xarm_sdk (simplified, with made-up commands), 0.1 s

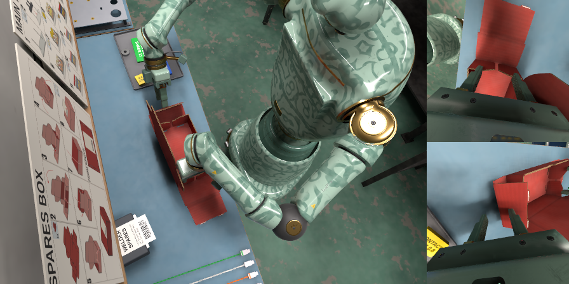R 547 -115 67, 3 51 -86, -12 86 51, 46. L 516 163 72, 1 1 -100, 99 11 1, 65. Base. Camera 649 414 993, -22 -34 -92, -94 31 11
right.set_servo_cartesian([546.7, -115.2, 66.5, 149.5, 4.8, -175.0])
right.set_gripper_position(354)
left.set_servo_cartesian([515.7, 162.8, 72.4, 179.4, -0.2, 96.6])
left.set_gripper_position(502)
base.move(0.0, 0.0, 0.0)

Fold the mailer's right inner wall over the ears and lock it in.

right.set_servo_cartesian([550.1, -89.3, 72.4, 145.2, 10.9, -177.1])
right.set_gripper_position(473)
left.set_servo_cartesian([514.5, 162.6, 58.2, 180.1, -0.4, 96.4])
left.set_gripper_position(507)
base.move(0.1, 0.1, 0.0)
